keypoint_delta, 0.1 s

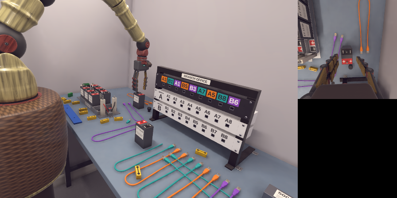R -34 302 1083, 0 100 1, 77 -1 64, 64. Base. Camera 440, 3 33 94, 100 -9 0

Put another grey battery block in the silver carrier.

R499522499 B500500500
